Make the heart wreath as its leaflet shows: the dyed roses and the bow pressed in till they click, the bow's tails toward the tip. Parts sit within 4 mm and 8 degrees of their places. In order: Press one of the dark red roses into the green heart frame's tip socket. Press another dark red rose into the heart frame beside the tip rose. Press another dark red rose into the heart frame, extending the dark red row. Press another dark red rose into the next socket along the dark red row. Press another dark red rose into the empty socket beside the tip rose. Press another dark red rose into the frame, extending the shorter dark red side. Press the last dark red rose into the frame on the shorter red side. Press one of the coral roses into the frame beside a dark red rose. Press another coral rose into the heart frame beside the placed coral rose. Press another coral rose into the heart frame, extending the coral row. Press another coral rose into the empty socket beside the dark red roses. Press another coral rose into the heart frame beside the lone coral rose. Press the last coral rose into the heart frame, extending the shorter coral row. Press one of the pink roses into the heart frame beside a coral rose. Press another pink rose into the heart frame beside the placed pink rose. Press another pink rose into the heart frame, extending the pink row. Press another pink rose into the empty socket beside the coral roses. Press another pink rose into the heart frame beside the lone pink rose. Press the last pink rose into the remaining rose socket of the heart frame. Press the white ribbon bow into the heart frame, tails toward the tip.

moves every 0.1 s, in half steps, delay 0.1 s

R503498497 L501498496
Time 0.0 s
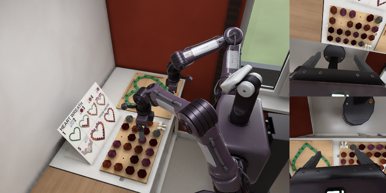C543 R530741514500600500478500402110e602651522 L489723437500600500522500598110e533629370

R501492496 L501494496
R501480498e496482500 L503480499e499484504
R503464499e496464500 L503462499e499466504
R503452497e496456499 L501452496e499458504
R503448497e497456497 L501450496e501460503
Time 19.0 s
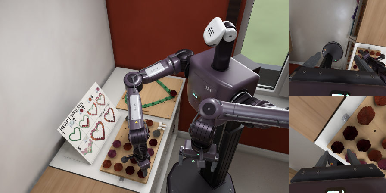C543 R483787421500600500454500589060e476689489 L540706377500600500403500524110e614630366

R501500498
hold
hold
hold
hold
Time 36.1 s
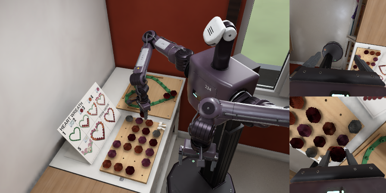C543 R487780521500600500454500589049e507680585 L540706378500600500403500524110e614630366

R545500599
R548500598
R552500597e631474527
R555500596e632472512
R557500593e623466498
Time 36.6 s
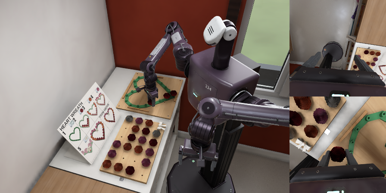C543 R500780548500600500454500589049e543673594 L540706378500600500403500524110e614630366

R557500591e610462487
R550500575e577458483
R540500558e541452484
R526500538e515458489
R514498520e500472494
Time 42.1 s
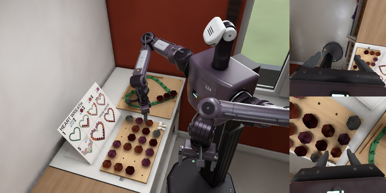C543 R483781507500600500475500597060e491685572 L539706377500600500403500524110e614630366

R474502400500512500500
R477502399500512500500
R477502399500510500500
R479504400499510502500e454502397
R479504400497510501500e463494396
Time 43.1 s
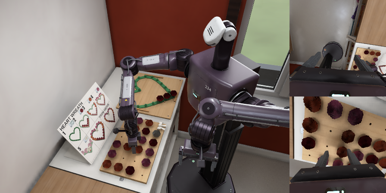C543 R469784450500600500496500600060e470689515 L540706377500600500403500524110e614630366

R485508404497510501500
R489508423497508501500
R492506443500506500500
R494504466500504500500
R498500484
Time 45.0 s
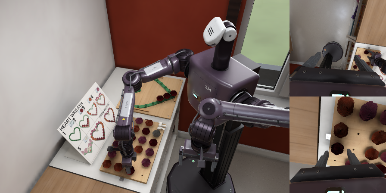C543 R465787426500600501504499600060e474691494 L540706377500600500403500524110e614630366

R502526501
R501536503
R500538504
R500530504
R503520503
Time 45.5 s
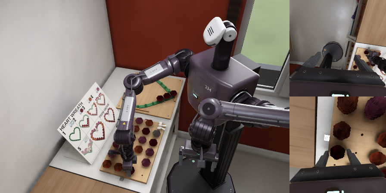C543 R465796426500600501504499600060e476696492 L540706377500600500403500524110e614630366

R501512503
R501504503
R501500503
R501500503498500499475
hold
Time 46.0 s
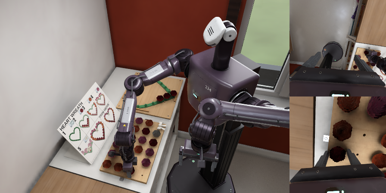C543 R465798426500600500504500600060e477697492 L540706377500600500403500524110e614630366

hold
hold
hold
hold
R501496503
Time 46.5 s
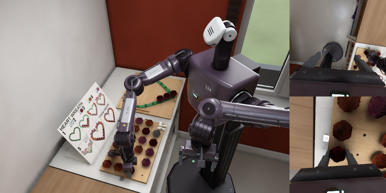C543 R465798426500600500504500600049e476697492 L540706377500600500403500524110e614630366

R501484503
R500466504
R501438509
R505420519
R514434553e477456549
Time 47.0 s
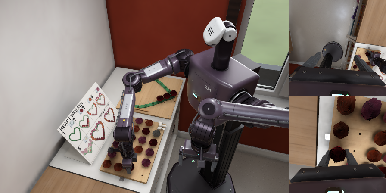C543 R466786428500600500504500600049e473691497 L540706377500600500403500524110e614630366

R523460586e476460574
R527480603e481474589
R527494607
R525500606
R526500604
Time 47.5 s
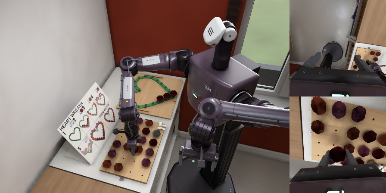C543 R472780454500600499504501600049e469685523 L540706377500600500403500524110e614630366

R528500605
R528500605
R529500603
R529500603
R526500604
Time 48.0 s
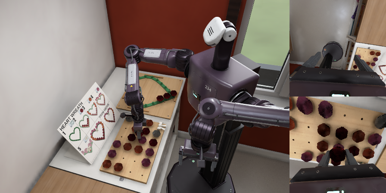C543 R480780483500600500504500600049e476684552 L540706377500600500403500524110e614630366

R526500604
R529500603
R529500603
R527500603
R527500603
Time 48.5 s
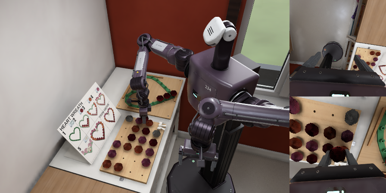C543 R487780512500600500504500600049e498681579 L540706377500600500403500524110e614630366

R529498603
R529498603
R529500603
R527500603e617476530
R527500603e618478517
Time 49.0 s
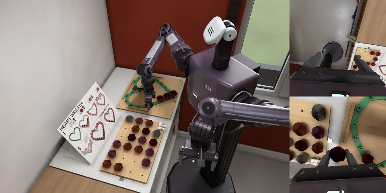C543 R494780541501600500504500600049e532675593 L540706378500600500403500524110e614630366

R526500598
R524500582502500501500
R517498562
R511500538
R507500522
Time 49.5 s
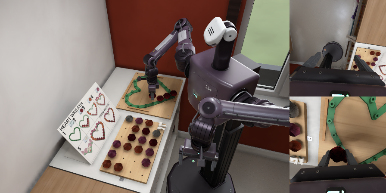C543 R500781561500600500505500600049e551669593 L540706378500600500403500524110e614630366

R505500510
hold
R504498501
hold
hold
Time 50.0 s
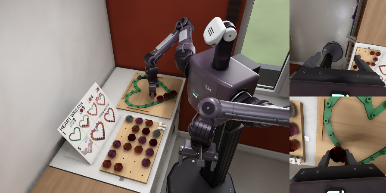C543 R500781562500600500505500600049e552668593 L540706377500600500403500524110e614630366

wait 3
R503500497
hold
R503498497
hold
hold
R502514501
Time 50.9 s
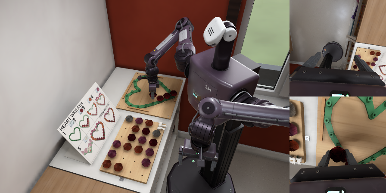C543 R500781562500600500505500600049e552668593 L540706377500600500403500524110e614630366

R502532501e483516504
R501542498
R500544500
R502536501
R502526501
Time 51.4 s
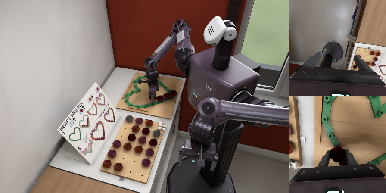C543 R500791562501600500504500600049e545672594 L540706378500600500403500524110e614630366

R503520499
R503520499e491510501
R502520501
R502518501
R502518501
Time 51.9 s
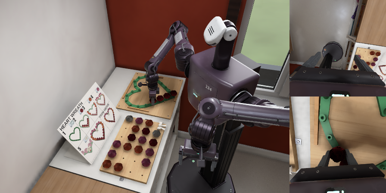C543 R500795562500600500505500600049e542673594 L540706377500600500403500524110e614630366

hold
hold
hold
R502510501500500500510
R502502501500500500511
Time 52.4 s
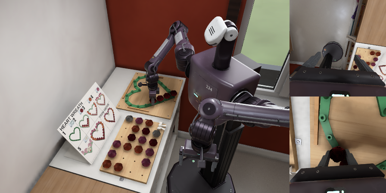C543 R500795562500600500505500600049e543674594 L540706377500600500403500524110e614630366

R502500501
hold
R502500501500500500500
R503498499
hold
R503496499
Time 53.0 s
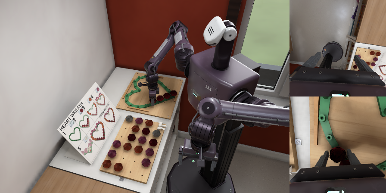C543 R500795562500600500505500600060e543673594 L540706377500600500403500524110e614630366

R503484499
R503468499
R501446492e529492498
R494432476500502500500
R485448445500514500500
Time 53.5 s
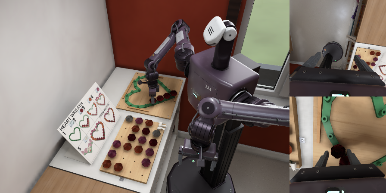C543 R499786560500600500505500600060e548671594 L540706378500600500403500524110e614630366

R477476414500528500500
R474492400500534500500
R479498400500536500500
R483500399500536500500
R490500398500536500500
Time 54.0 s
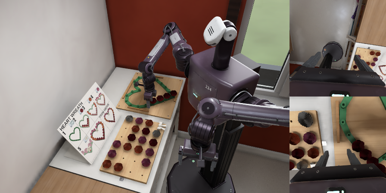C543 R493781536500600500532500595060e523677591 L539706377500600500403500524110e614630366

R495500397500536500500
R499500397500536500500
R504502396500536500500e381516420
R505506397500536500500e389514404
R509508398500536500500e402514394
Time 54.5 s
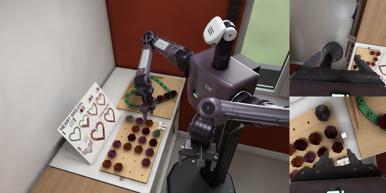C543 R492782507500600500562500578060e490682571 L540706377500600500403500524110e614630366

R516510397500536500500e415518388
R520512398499534502500e431522383
R524514404497534501500e451524389
R521512422498528499500e469522409
R518510443500522500500e479514427
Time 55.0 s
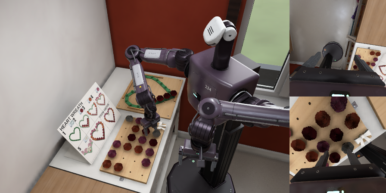C543 R496785480500600500584500554060e473688541 L540706377500600500403500524110e614630366

R514506465500514500500e488508454
R508504484498506499500
R502502494
R501500498500502500500
hold
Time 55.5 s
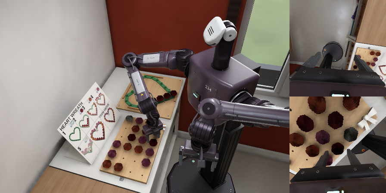C543 R498787472500600500589500546060e471690535 L540706377500600500403500524110e614630366

hold
R502500501
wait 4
R501498503
hold
R501500503
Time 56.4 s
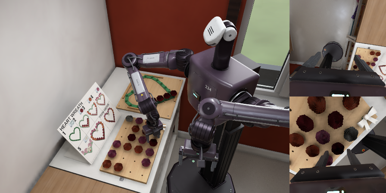C543 R498787472500600500589500546060e471690535 L540706377500600500403500524110e614630366

hold
hold
R501512503
R502526501
R502534501
R502536501
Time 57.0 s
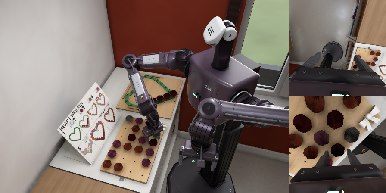C543 R498792472500600500589499546060e472692534 L540706377500600500403500524110e614630366

R501530503
R501522503
R501512503
R502504501
hold
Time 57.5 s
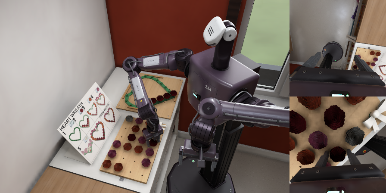C543 R498798472500600500589500546060e472695533 L540706377500600500403500524110e614630366

R502500501
R500500500499500502475
hold
hold
hold
hold
